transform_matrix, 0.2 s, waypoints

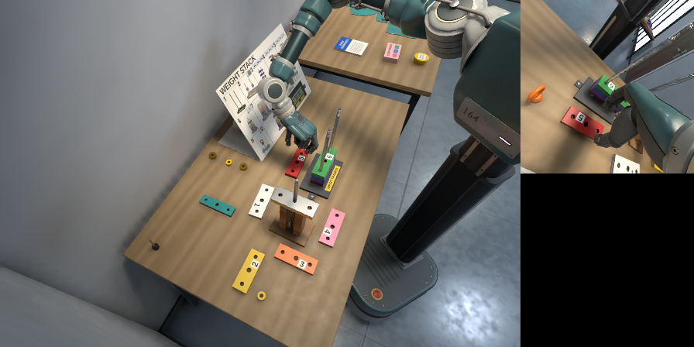R 280 -335 101, 7 8 -99, -62 79 2, 51, tips 13 3 124, 21 69 125, 4 69 125, -10 40 59, -21 37 54. Base. Camera 657 184 868, -22 -52 -82, -89 45 -4
matrix: -0.783 -0.618 0.067 0.280 -0.613 0.786 0.080 -0.335 -0.102 0.022 -0.995 0.101; gripper: 0.051; thumb: 0.013 0.003 0.124; index: 0.021 0.069 0.125; middle: 0.004 0.069 0.125; ring: -0.010 0.040 0.059; little: -0.021 0.037 0.054
base: 0.000 0.000 0.000

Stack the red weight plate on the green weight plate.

matrix: -0.783 -0.618 0.071 0.279 -0.613 0.786 0.079 -0.335 -0.105 0.018 -0.994 0.077; thumb: 0.012 0.003 0.124; index: 0.022 0.068 0.126; middle: 0.005 0.069 0.125; ring: -0.010 0.041 0.059
